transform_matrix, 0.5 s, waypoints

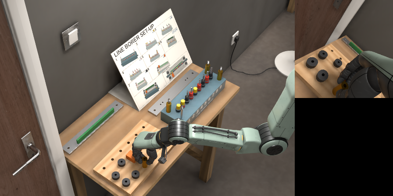R 537 228 66, 0 0 -100, 100 1 0, 12, tips 20 40 149, 31 71 151, 8 71 150, -13 48 79. Base. Camera 71 1035 1426, 33 -59 -73, -87 -49 0
matrix: -0.009 1.000 -0.002 0.537 1.000 0.009 -0.004 0.228 -0.004 -0.002 -1.000 0.066; gripper: 0.012; thumb: 0.020 0.040 0.149; index: 0.031 0.071 0.151; middle: 0.008 0.071 0.150; ring: -0.013 0.048 0.079
base: 0.000 0.000 0.000

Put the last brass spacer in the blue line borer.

matrix: -0.008 1.000 -0.001 0.537 1.000 0.008 -0.004 0.228 -0.004 -0.001 -1.000 0.076; gripper: 0.000; thumb: 0.020 0.050 0.147; index: 0.030 0.065 0.148; middle: 0.008 0.068 0.148; ring: -0.013 0.048 0.073
